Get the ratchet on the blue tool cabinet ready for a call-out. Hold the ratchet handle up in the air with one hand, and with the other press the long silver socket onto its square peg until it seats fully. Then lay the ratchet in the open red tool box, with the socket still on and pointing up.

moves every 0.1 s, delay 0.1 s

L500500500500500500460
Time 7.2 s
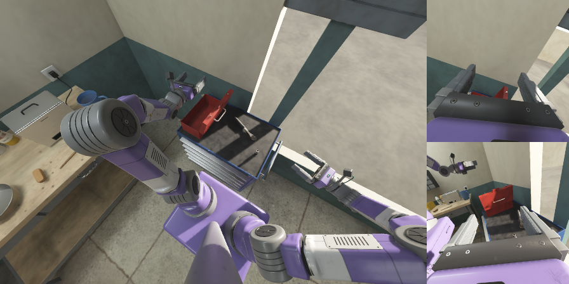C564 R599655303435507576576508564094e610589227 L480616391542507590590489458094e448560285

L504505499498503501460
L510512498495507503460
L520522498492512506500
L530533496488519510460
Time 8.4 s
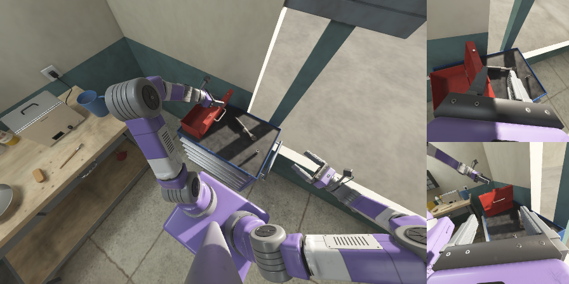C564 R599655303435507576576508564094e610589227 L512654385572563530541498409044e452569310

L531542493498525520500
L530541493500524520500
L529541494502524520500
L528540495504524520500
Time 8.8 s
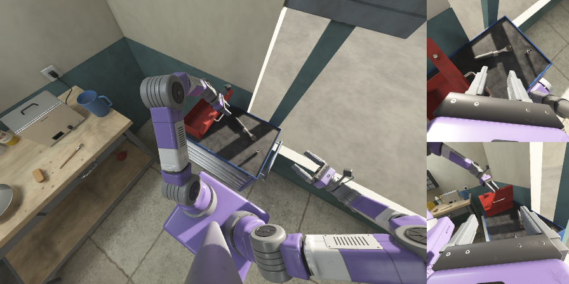C564 R599655303435507576576509564094e610589226 L525672382557582505506503400044e466576324

L528540496506524520500
L528539497507525519500
L529538497508525518500
L529538499510524517500
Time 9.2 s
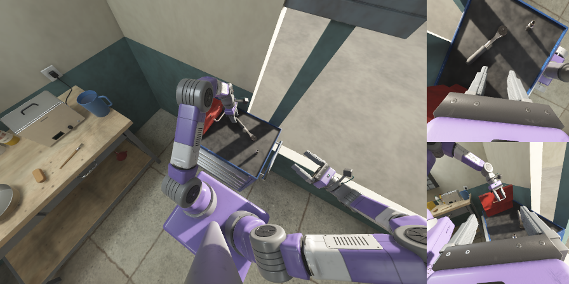C564 R599655303435507576576509564094e610589227 L537689381531595496468507406044e486586331

L529538500513524516500
L529538500514524515500
L530537500515524513500
L531537502516524512500
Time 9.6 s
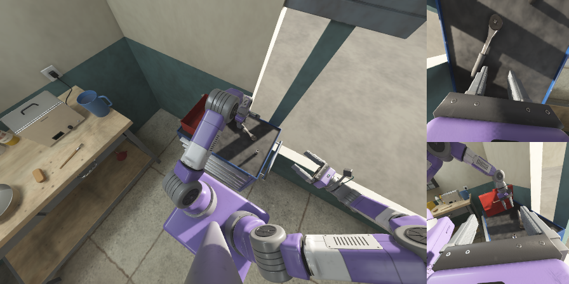C564 R599655303435507576576509564094e610589227 L549705381509599507435511425044e508597330

L531537501513519509500
L532537500508511505500
L528532499
L520524499501501500500
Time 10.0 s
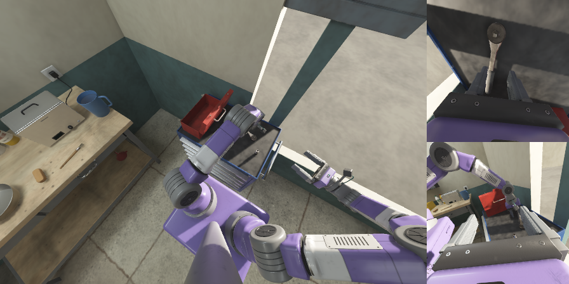C564 R599655303435507576576509564094e610589227 L563721381501598522418513445044e525612325

L512513499
hold
L501501500
hold
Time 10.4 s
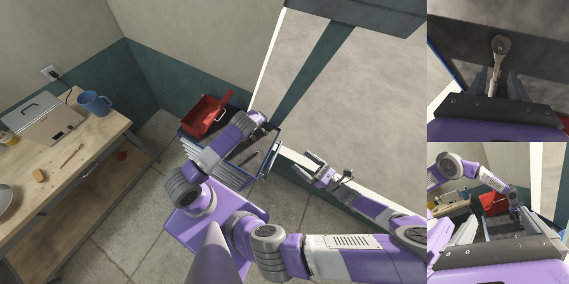C564 R599655303435507576576508564094e610589227 L567725380501598522418513445044e529620324

L499500501500500499482
L498502503
L496506507500499500500
L494513513
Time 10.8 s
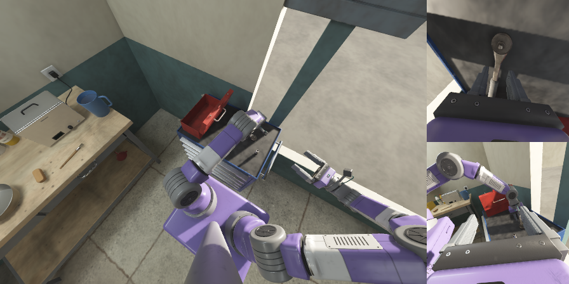C564 R599655303435507576576508564094e610589227 L567726381502598522418514445033e529620324

L491519518500498500500
L492522516
L496519511
L500514505
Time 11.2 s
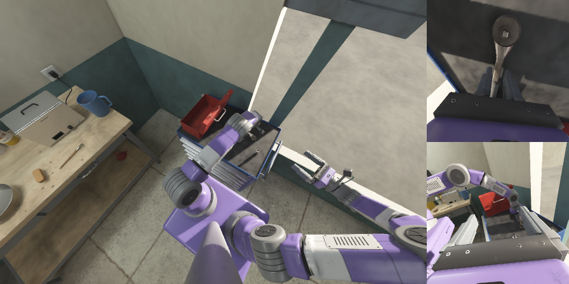C564 R599655302435507576576509564094e610589226 L564734387501598522419514443026e527629328

L500509502
L501505500
hold
hold
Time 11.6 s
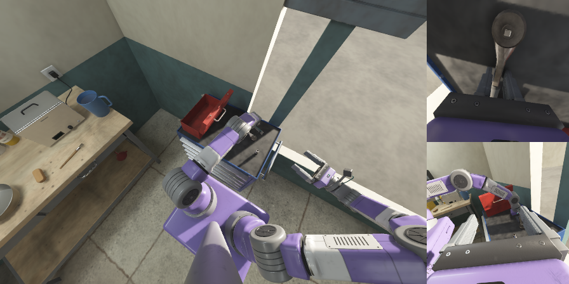C564 R599655303435507576576509564094e610589227 L564737388501598522419514443027e526634329

L500500500500500500473
hold
hold
hold
hold
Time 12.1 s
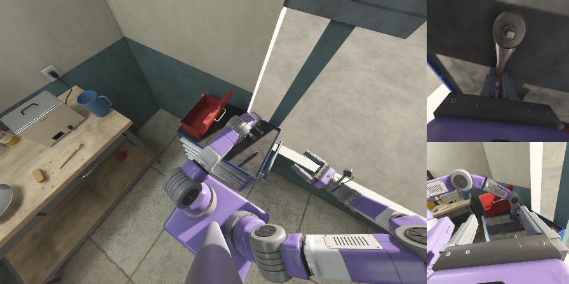C564 R599655303435507576576509564094e610589227 L564737388501598522419514443014e526634329

hold
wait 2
L500492500
L500482500
L501465501
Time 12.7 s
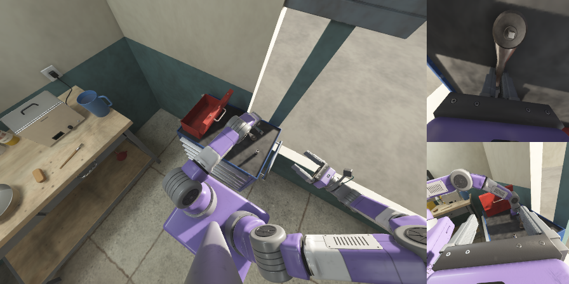C564 R599655303435507576576509564094e610589227 L564737388501598522419514443014e526634329

L500455499499500500500
L498460497492500498500
L497474495485500496500
L496489497485492495500
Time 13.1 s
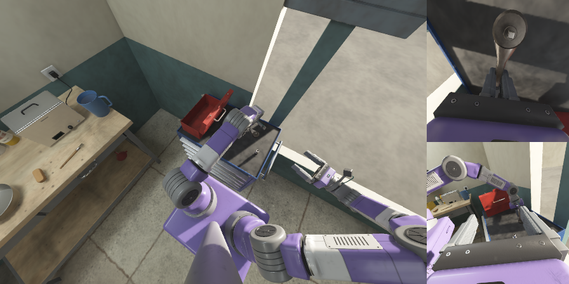C564 R599655303435507576576508564094e610589227 L563722388503599517419512442014e523621330

L498498498489482496500
L499502498493475497500
L500500499497471498500
L500499500498470498500
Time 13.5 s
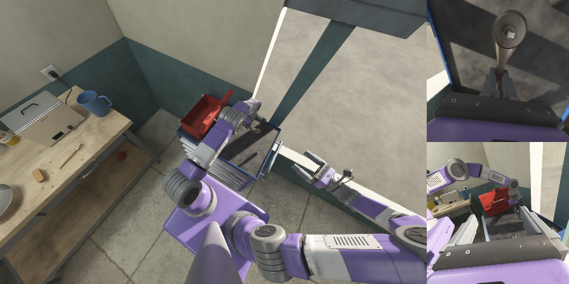C564 R599655302435507576576509564094e610589226 L562720386507600501435505424014e519624334

L500499500499470498500
L500499500499470498500
L500499499499470498500
L500500499499470498500
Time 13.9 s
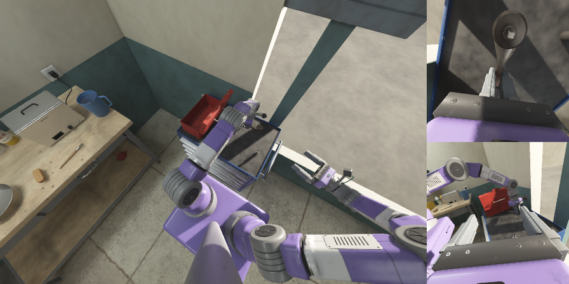C564 R599655302435507576576509564094e610589226 L562720386510599502475504403014e520623332

L500500499499470498500
L500499500499470498500
L499499500500470498500
L500499499500470498500
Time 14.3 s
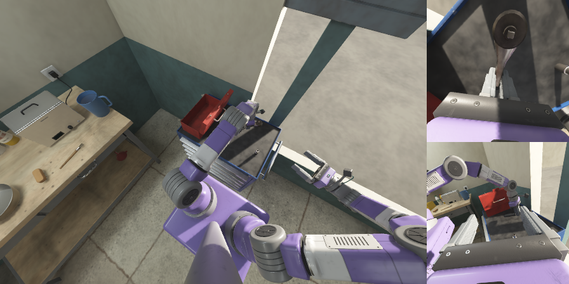C564 R599655302435507576576509564094e610589226 L562721386512599505520502402014e522621331

L500500499500470498500
L500500499501470498500
L500501500501471498500
L500506499501478498500
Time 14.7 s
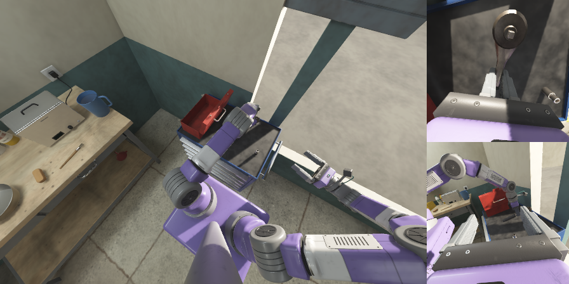C564 R599655302435507576576509564094e610589226 L562721386512599511561501421014e525619327

L500513500500485499500
L501518502500492500500
L503521503
L503523503
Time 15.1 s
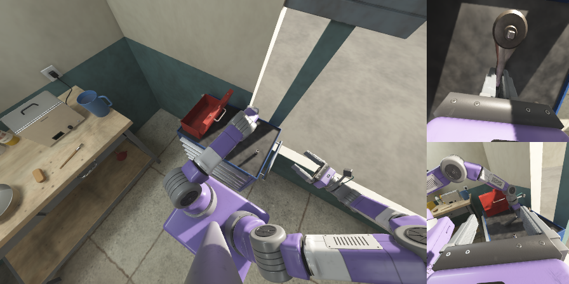C564 R599655302435507576576509564094e610589226 L563726386511598514579500438014e528623326

L502524503
L501519503
L501512501
L500506500
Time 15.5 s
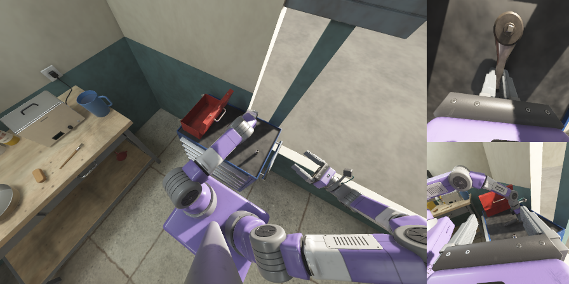C564 R599655302435507576576509564094e610589226 L564736387510599513579500438015e528634327

L500502500
hold
hold
L501500501501500499526
hold
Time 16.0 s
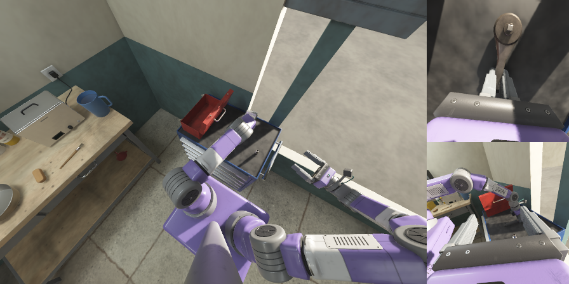C564 R599655303435507576576509564094e610589226 L564738387510599513579500438014e528635327

hold
hold
L500500500501500499500
hold
